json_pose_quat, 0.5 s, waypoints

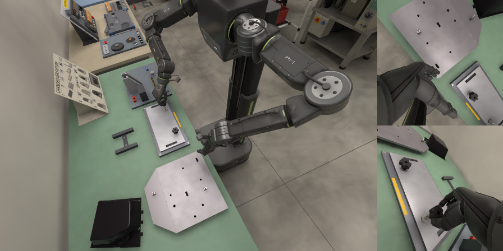R 420 -15 969, 0 0 -100, 87 50 0, 13, tips 13 21 104, 15 56 106, 5 38 53, -8 36 47, -18 35 43. L 352 332 1021, 23 -84 -48, -17 -52 83, 81, tips 13 11 103, 17 -89 104, 3 -90 105, -11 -90 102, -24 -88 86. Base. Camera 469 699 1701, -13 -56 -82, -92 38 -11
{"right": {"position": [0.420, -0.015, 0.969], "rotation": [0.000, 0.501, 0.866, -0.001], "gripper": 0.013, "thumb": [0.013, 0.021, 0.104], "index": [0.015, 0.056, 0.106], "middle": [0.005, 0.038, 0.053], "ring": [-0.008, 0.036, 0.047], "little": [-0.018, 0.035, 0.043]}, "left": {"position": [0.352, 0.332, 1.021], "rotation": [0.487, 0.861, -0.015, 0.144], "gripper": 0.081, "thumb": [0.013, 0.011, 0.103], "index": [0.017, -0.089, 0.104], "middle": [0.003, -0.090, 0.105], "ring": [-0.011, -0.090, 0.102], "little": [-0.024, -0.088, 0.086]}, "base": [0.000, 0.000, 0.000]}

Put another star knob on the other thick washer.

{"right": {"position": [0.420, -0.014, 0.960], "rotation": [0.002, 0.498, 0.867, 0.001], "gripper": 0.000, "thumb": [0.014, 0.030, 0.102], "index": [0.014, 0.047, 0.103]}, "left": {"position": [0.352, 0.331, 1.021], "thumb": [0.013, 0.010, 0.103], "middle": [0.004, -0.089, 0.105], "ring": [-0.010, -0.089, 0.103]}}
